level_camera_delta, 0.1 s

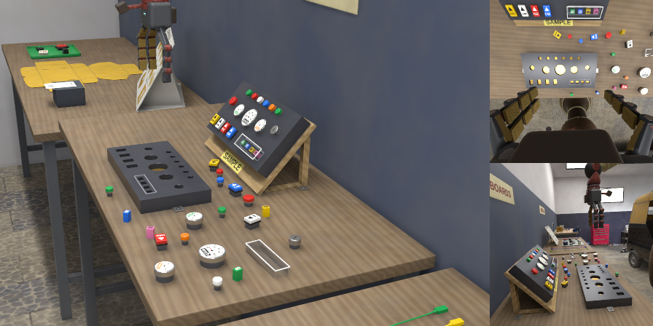R -206 387 1490, -1 100 -2, 44 -2 -90, 132. Camera 1545, 1 38 93, 100 -2 0

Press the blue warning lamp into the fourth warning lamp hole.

R507501542502504500500
